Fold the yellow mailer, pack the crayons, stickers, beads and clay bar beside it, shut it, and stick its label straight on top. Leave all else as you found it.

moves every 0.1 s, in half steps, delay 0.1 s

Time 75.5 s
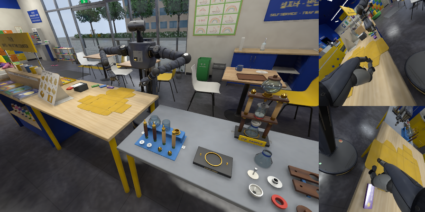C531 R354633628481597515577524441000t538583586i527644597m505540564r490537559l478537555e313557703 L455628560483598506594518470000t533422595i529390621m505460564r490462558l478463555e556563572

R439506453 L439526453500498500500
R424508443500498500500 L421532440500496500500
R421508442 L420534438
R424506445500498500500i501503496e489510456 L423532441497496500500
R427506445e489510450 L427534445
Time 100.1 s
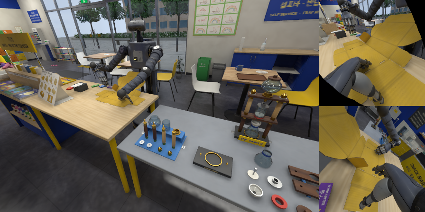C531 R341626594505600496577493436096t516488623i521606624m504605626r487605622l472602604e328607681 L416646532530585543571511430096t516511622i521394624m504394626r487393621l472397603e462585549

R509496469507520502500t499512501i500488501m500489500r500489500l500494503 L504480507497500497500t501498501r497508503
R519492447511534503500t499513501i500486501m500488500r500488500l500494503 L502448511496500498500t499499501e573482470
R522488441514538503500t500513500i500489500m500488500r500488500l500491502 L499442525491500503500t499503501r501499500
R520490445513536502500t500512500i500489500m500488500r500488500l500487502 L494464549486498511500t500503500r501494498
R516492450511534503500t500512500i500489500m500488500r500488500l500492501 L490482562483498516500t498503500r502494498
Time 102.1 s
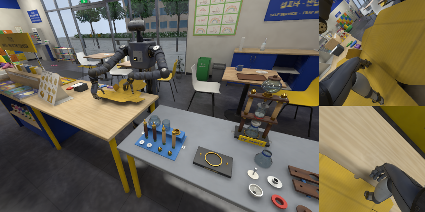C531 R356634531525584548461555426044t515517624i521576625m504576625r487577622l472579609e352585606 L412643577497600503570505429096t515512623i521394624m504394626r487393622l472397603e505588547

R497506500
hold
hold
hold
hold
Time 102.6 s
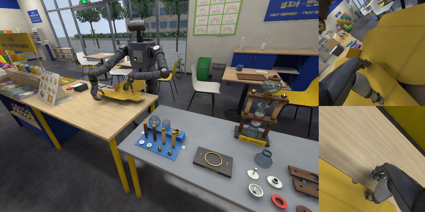C531 R356634530525584548461555426044t515517624i521576625m504576625r487577622l472579609e352585606 L411643577497600503570505429096t515512623i521394624m504394626r487393622l472397603e505589547

R500500503
hold
R500500503
hold
hold
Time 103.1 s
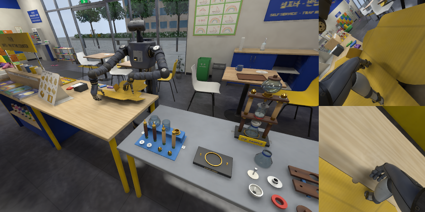C531 R356634531525584548461555426044t515517624i521576625m504576625r487577622l472579609e352585606 L411643577497600503570505429096t515512623i521394624m504394626r487393622l472397603e505589547

R501516501
R503534506
R504538510
R507532513
R509520519
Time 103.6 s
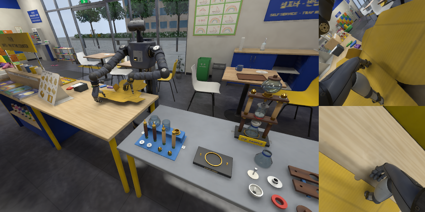C531 R356642533525584548461555426044t515517624i521576625m504576625r487577622l472579609e352590608 L411643577497600503570505429096t515512623i521394624m504394626r487393622l472397603e505589547

R512508522 L497498494
R513502523 L483492464i501500500
R512500524 L465486431
R507496516 L456484415
R503496506 L461492421
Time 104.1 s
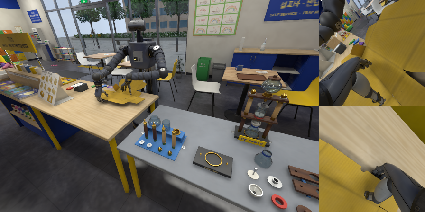C531 R359642539525584548461554425044t515517624i521576625m504576625r487577622l472579609e349595613 L405640565497600504570505429096t515512623i522395624m504394626r487393622l472397603e499587545

R501494501 L476514451e472500496
R501492501 L492534483e487506501
R501492501 L499534499
R501492501 L501526501
L501526501i499500500
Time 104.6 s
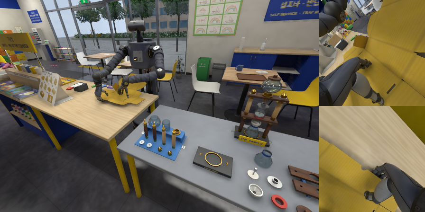C531 R360641539525584548462555426044t515517624i521577625m504576625r487577622l472581609e349595614 L402646558497600503570505428096t515513623i522394624m504394625r487393622l472397603e495589545

Rl501498500 L503530500
Rl501497500 L504526499
Rr500499500l501497500 Lt501498501m499499500
R500498497i500498500r500498500 Lt501497501
Ri499497500l500497500 Lm498499500
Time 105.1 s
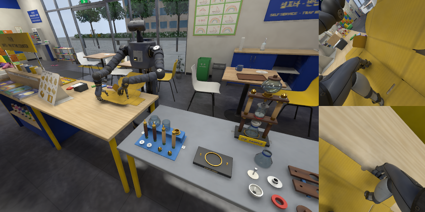C531 R360641539526584549462555426045t515517624i521578625m504577625r487578622l473579609e349595614 L402647558497600503570504428096t515514622i521394624m505394625r487393622l472397603e495589546

Rr500498499
Rm499499500e484484501 Lt501496502
Ri500497500e472470499
Rr501498500e470468501 Lm498499501
Rl501499501e475468499 Lt502496502
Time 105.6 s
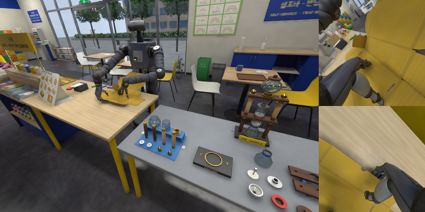C531 R360641539525584549462555426044t515517624i521577626m503576625r487578622l472578609e345590613 L402647558497600502570504428096t514514622i521394624m504393625r487393622l472397603e495589546

Rm501500500e476464498 Lt502495502
R501498499r500498499e479464498 Lm498500501
Re480462497
Ri501497499r500497499
Re493486501 Lt502495502
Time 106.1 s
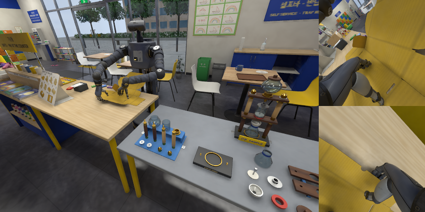C531 R360641539525584549461555426044t515517624i521576626m504577625r488577621l473579610e340581613 L402647558497600503569504428096t515513623i521394624m504393625r487393622l472397603e495589546

Rl500499500
hold
Rr500497500l500499499 Lt502495502
Rl500498499
R503486503500502500500i500498500
R507464513
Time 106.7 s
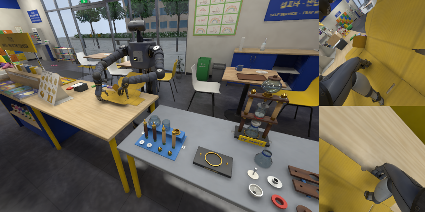C531 R360640540526584548461555426044t515517624i521576625m504577625r487577622l472578609e339580613 L402647558497600503569504428096t515513623i521394624m504393625r487393622l472397603e495589546

R512454522i499498500 Lt502494502m498501500
R517456530
R520464536l500501501
R521472540i500496500
R523484545m499498499l500501500 Lm498502501
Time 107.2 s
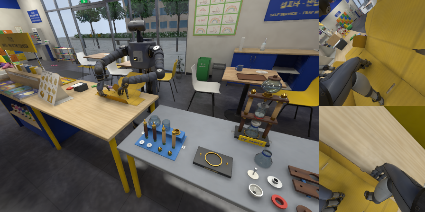C531 R365629549526584548461554426046t515517624i521578626m504578626r487576622l472579609e332578619 L402647558497600502569504428096t515513623i521394624m504392625r487393622l472397603e495589546

R525494547m499497499
R527506546i500495499
R524514543r500501500 Lm499503501
R520522539i500495499m500497500r500502500e488510519
R517526533m501497500
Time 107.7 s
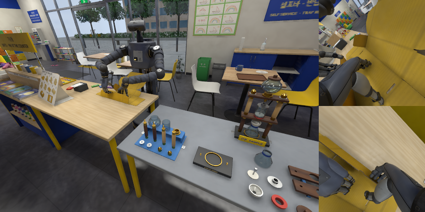C531 R371631561525584547461554425044t515517624i521576625m503577625r488576621l473579609e327581626 L402647558497600502569504428096t515513623i521394624m503392625r487393622l472397603e495589546

R505514511m501497500 Lt503494502m499504501
R491494481
R481478463
R479470460i501500500 L504520499
R481466463i501501501 Lm500504501
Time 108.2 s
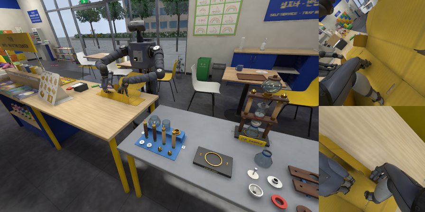C531 R369628557526584548461555426042t515517624i521574625m504575625r488576621l473579609e328579623 L401647558497600502569504428096t515513623i521394624m504393625r487393622l472397603e495589546

R483462467m500501500 Lm500505501
R484460468i500500501
R484458468i500501500
R488470476i499502499m500501500 Lt502493502
Lm499505502
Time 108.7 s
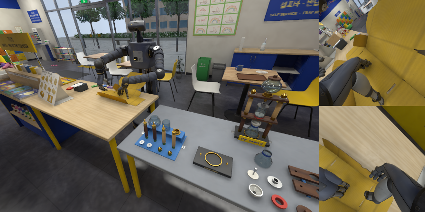C531 R365617549526584548461555426043t515518624i521575625m504576625r488576621l473579609e331573618 L401647558497600502570504428096t515513623i521394624m504393625r487393622l472397603e494589546

Ri500501500
R497502497 Lm499506502
Rt500499500i500501500m500501500r500502500l500501500
R487504498487488498500t500490500i500509500m500509500r500510500l500510500
R469506502469470493500t500484500i500516500m500516500r500516500l500513499 Lm500506501
R455508504459460489500
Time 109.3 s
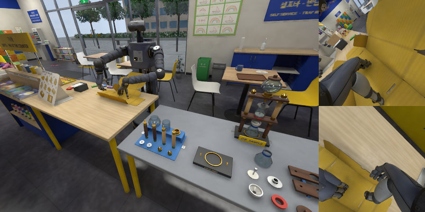C531 R363617549523587544467549420055t515512624i521582625m504582625r488583622l472586609e327575623 L401647558497600502570504428096t515513623i521394624m504393626r487393622l472397603e494589546

R450508506456456489500m500507500e451518585
R450508506456456489500 Lt502492503
R453508506456456489500l500501500 Lm500506501
R453510506456456489500
R450512506456456489500l500502499
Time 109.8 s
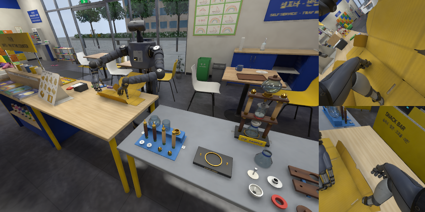C531 R350619550520597514510512401076t515501624i521592625m504592625r488593621l472593608e317581645 L401647558497600502570504428096t515513623i521394624m504393625r487393622l472397603e495589546

R449512504456458489500 Lm499507501
R449512504456458489500 Lt502491503
R449512504456456489500
R449514504456456489500l499503499 Lm500507501
R450516503455456490500
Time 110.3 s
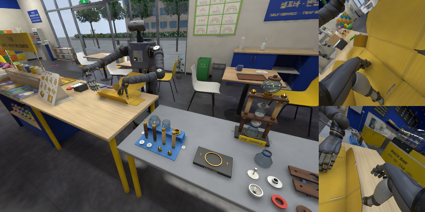C531 R337622551531594484547470417076t515501624i521592625m504592625r488593621l473591608e318590654 L401647558497600502570504428096t515512623i521394624m504393625r487393622l472397603e495589546

R450520500456456492500
R463536499463462493500
R482558498475474494500
R504564493487486498500
R527554485496494501500
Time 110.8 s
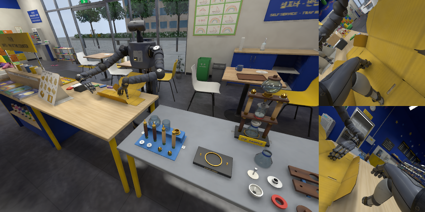C531 R328631551547582466565443450076t515501624i521592625m504592625r488593621l472593608e326596642 L401647558497600502570504428096t515512623i521394624m504394625r487393622l472397603e495589546

R543532484
R551506487
R545488504e490510536
R532476525
R524476540
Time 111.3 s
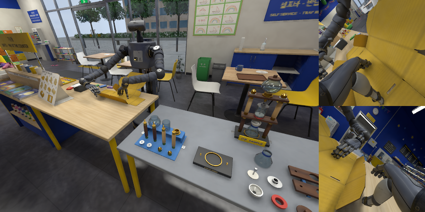C531 R339634550546582467567443452076t515501624i521592625m504592625r488593621l472593608e326600648 L401647558497600502570504428096t515512623i521394624m504394625r487393622l472397603e494589546

R527484546
R533490543
R537492539
R544494530
R552494514t502500501 Lm500506502
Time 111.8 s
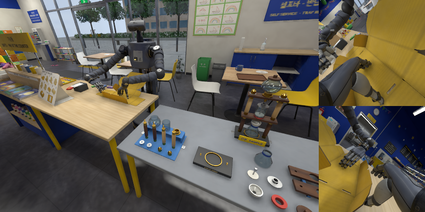C531 R348630562546582466567443452076t513501624i521592625m504592625r488593621l472593608e323602664 L401647558497600502570504428096t515512623i521394624m504394625r487393622l472397603e495589546

R554494496 Lm500505502
R552494479e503502489
R546496465t502503501 Lt501492502m500505501
R538498456
R530506450t502504500
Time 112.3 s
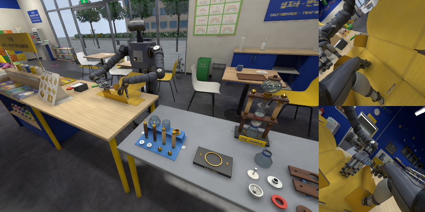C531 R362628558546582467567443452078t515499625i521592625m504592625r488593621l472593608e325603660 L401647558497600502570504428096t515512623i521394624m504394626r487393622l472397603e495589546

R520514445t501504500
R510518447
R503520453
R500516467 Lm500504501
R499508484t499501500
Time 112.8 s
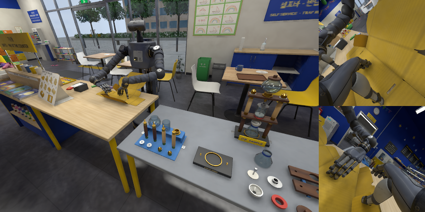C531 R366632545547582467566443452075t517502625i521592625m504592625r488593621l472593608e331605647 L401647558497600502570504428096t515512623i521394624m504394625r487393622l472397603e495589546

R497504494
Rt498500499
Rt497500499
R499502496
Rt497499500
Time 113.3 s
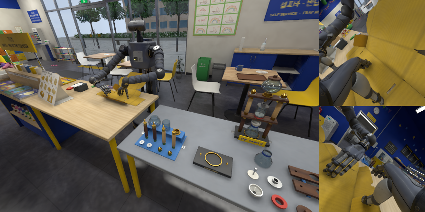C531 R366632544546582467566443452075t516503624i521592625m504592625r488593621l472593608e331605647 L401647558497600502570504429096t515512623i521394624m504394625r487393622l472397603e495589546

hold
Rt497499500
hold
Rt498498500
Rt498498500
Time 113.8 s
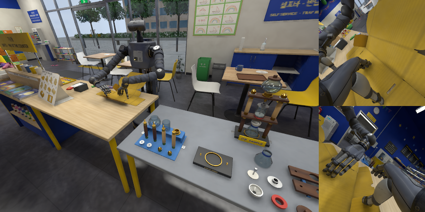C531 R366632544546582467566443452075t515502624i521592625m504592625r488593621l472593608e331605647 L401647558497600502570504428096t515512623i521394624m504394625r487393622l472397603e495589546

R497504497 Lm500504500
R497504494
R497504494
Lt502491502
hold
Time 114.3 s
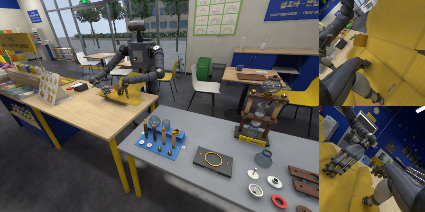C531 R365633544546582467566443452076t515502624i521592625m504592625r488593621l472593608e331605646 L401647558497600502570503429096t515512623i521394624m504394625r487393622l472397603e494589546

hold
Lt502490503m500504502
Rt499498500
Lt501491502
Rt499497500i500502500m500502500r500502500l500502499 L506520500t501492502
R495494513t499487499i500510500m500510500r500510500l500508496 L504488502t501493501
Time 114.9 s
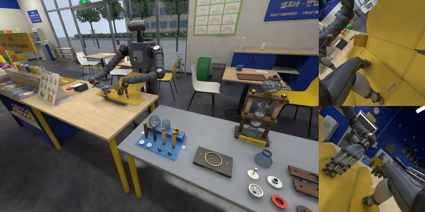C531 R365633544546582467566443452077t515501625i521593625m504593625r487593621l473594608e331605646 L402647558497600502570504428096t515512623i521394624m504393625r487393622l472397603e495589546

R492480535501502499500t499486498l500507497 L504446502t501494501
R490468548500504500500t500489498l499507497 L506408497t501500500m500500499
R490464553499504499500t500495498e470482559 L516398496501498501500t499506499m500497499e523452484
R484450548499502499500t501502501 L540416487501492501500t499506499
R480436538501500501500t501505502 L569444474501486501500
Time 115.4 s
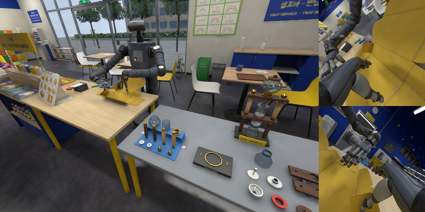C531 R362624556546582465565443450096t514486622i521602625m504602625r487602621l472601604e324602660 L406627557496600503572505430096t515511623i521394624m504395626r487393622l472397603e501580543

R496446531507490513500t501505502 L589466466501482501500m500499500
R520472527515478527500 L596480465503480500500
R537500525519470537500 L596486465503480500500
R545520521520466542500 L594486463501480501500e594470535
R548536518520466542500 L594486463500480500500e587466539
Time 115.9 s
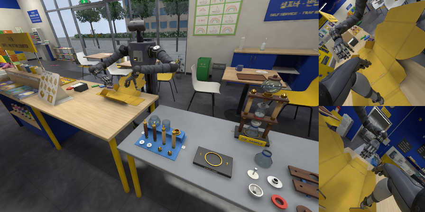C531 R367619564527595484586469460096t515491624i521602625m504602625r487603621l472601604e319592655 L432620547494600503583507445096t515512623i521394624m504394626r487393622l472397603e529573550

R548548518520468542500 L594484463500482500500e581468545
R538566517516476532500 L567490475501488501500
R522582509508486517500 L527498491
R508588503504494507500
R500582503 L494500500500500497500
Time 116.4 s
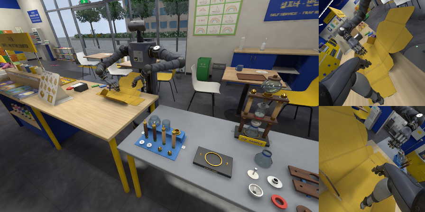C531 R374638568504600499597496475096t515491624i521602625m504602625r487603621l472601604e323594645 L446618542493600503588508453096t515512623i521394624m504394626r487393622l472397603e541569557

R500560503
R501536501
R501522499
R500522500e501502499
R499522501
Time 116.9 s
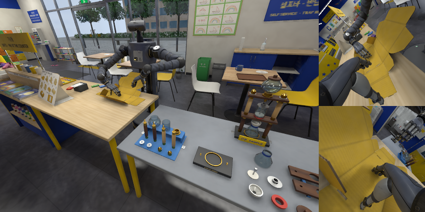C531 R375647568504600499597496475096t515489623i521602625m504602625r487603621l472601604e325597645 L446617542494600503588507453096t515512623i521394624m504394626r487393622l472397603e541568557

Rt500504501i500499500
Rt500508502i500496501m500498500
Rt500511503i500495502
Ri500497501
Rt499509502i500499500
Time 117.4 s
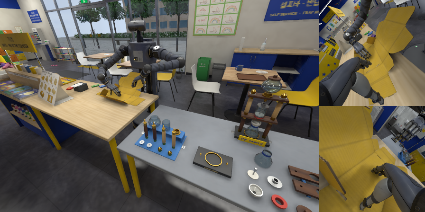C531 R375647568503600499597497475096t516489624i521599626m504602624r487603621l472601604e325597645 L446618542494600503588507453096t515512623i521394624m504394626r487393622l472397603e541569557

Rt499510502i500499500 L497500497
L495502494
Rt500509502i500502499
Rt500507502m500499501
Rt500506502i500503499
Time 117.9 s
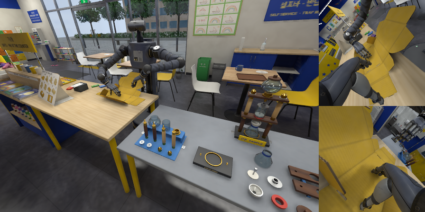C531 R375647568503600499597497475096t516489623i521597627m504602624r487603621l472601604e325597645 L446618541494600503588507453096t515512623i521394624m504394626r487393622l472397603e540569556

hold
Rt499505502i500504499 Lt501499500i500499500
Lt524484503i501493497m500495499r500499499
Lt552455494i503477488m500485497r499490496l498496498
Lt556427475i505468479m500471491r497477489l495491494
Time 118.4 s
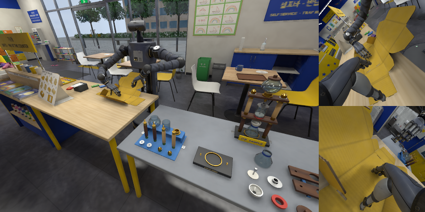C531 R375647568503600498597497475096t515489623i521601626m504602625r487603621l472601604e325597645 L445618542494600503588507453093t543495625i522387621m504387625r487390621l471396602e540569556

Lt527414457i505472479m501463481r496472484l491486488
Lt492430459m501476485r496474481l491486487
Lt479460476m500489491r498486488l494492491
Lt485485492i500497496m500493493r500496496
Lt493498501i501504503m500509507r500505505l499498497
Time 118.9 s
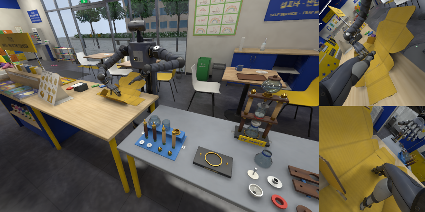C531 R375647568503600498597497475096t515489623i521601626m505602625r487603621l472601604e325597645 L446618542494600503588507453031t561400577i527359600m504350606r483358601l461380588e540569556

Lt493507510i502511510m500557521r502538520l501511509
Lt487514515i502522516m501601496r505586505l507550517
Lt479519513i502520512m501591453r507595460l515579492
Lt480514507i501515507m498546441r505557437l515564459
Lt488509504i501506502m500510467l513528456
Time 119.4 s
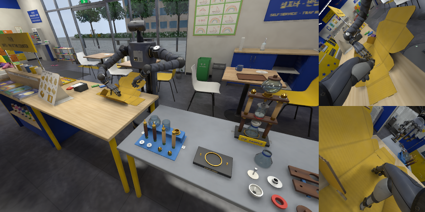C531 R375647568503600498597497475096t515489623i521601626m505602625r487603621l472601604e325597645 L446618542494600503588507453000t537418594i529389622m505461577r490464576l475459581e540569556

Lt496503501i500501499r500499484l504504477
Lt500502500i500499499m500499495r500499496l501500494
Rt500508502i500499500 Lt505498494i494493497r500500499l500499496
Rt500512503i500496501m500497501 Lt508496490i495493497
Rt500517504i500494501m500496501 Lt504496493i497494497l500500498
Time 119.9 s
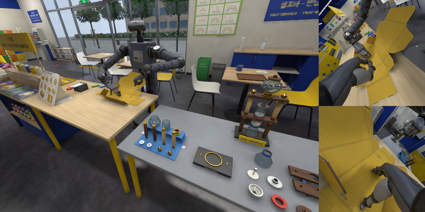C531 R375647568503600498597497475096t516489623i521598627m505603625r487603621l472601604e325597645 L446618542494600503588507453000t538419590i524390623m505460564r490463559l478462556e540569556

Rt500522504i500494501m500494501 Lt500498497i500494497
Rt500520504i500497501m500495501
Rt500515503i500501500m499496501
Rt500511502i500503499m499498500 Li501494497
Rt500508502i500503499 Li501494497
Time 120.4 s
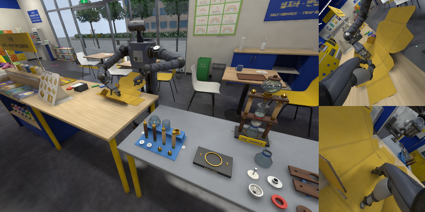C531 R374647568503600499597497475092t515491624i521595627m504602625r487603621l472601604e325597645 L445618542494600503588507453000t538417587i524387621m505460564r490463559l478463555e540569556

Rt500507502i500504499m500499500 Li501494497
Rt500505502i500505499 Li500494497
Rt499505501i500505498 Li500494497
Rt499504501i500505499m500500501 Li500495497
Li501495496
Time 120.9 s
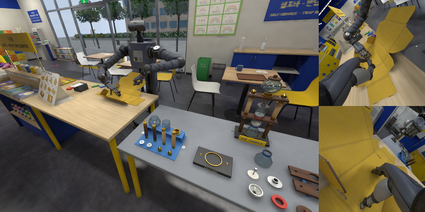C531 R375647568503600499597497475094t516490624i521596627m504601625r487603621l472601604e325597645 L446618542494600503588507453000t538417587i524378617m505460564r490463559l478463555e540569556

L508510500500498500500i501495496
Rt500504501 L539538510501494501500i501495496
Ri500503499 L566562518503490503500i501491493
Rt499503501m499501500 L576572522501490504500i501491493
L573576522501492501500i501491492
